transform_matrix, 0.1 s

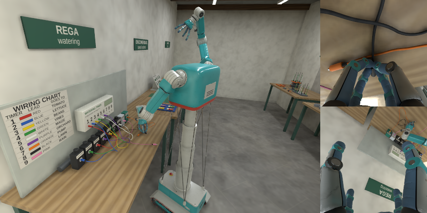R 286 -183 874, 57 28 -77, -26 95 15, 126, tips 0 -73 123, 72 0 123, 0 72 123, -72 0 123. L 353 210 16, -24 1 -97, 64 -75 -17, 6, tips 0 5 123, 9 0 123, 0 -14 125, -12 0 125. Base. Camera -548 1145 777, 57 -74 -36, -78 -63 5
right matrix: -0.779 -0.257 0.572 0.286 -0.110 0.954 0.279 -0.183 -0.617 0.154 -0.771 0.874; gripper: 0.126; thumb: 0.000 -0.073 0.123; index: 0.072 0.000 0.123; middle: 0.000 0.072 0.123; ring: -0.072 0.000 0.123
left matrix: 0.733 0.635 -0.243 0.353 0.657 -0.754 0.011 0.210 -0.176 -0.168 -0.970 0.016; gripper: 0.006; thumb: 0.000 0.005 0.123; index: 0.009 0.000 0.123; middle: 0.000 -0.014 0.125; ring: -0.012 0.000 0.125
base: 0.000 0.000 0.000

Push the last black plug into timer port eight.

right matrix: -0.779 -0.257 0.572 0.287 -0.110 0.954 0.279 -0.182 -0.618 0.154 -0.771 0.874
left matrix: 0.732 0.635 -0.244 0.351 0.657 -0.754 0.011 0.211 -0.177 -0.168 -0.970 0.013; gripper: 0.000; thumb: 0.000 -0.017 0.105; index: -0.023 0.000 0.097; middle: 0.000 0.022 0.096; ring: 0.023 0.000 0.096
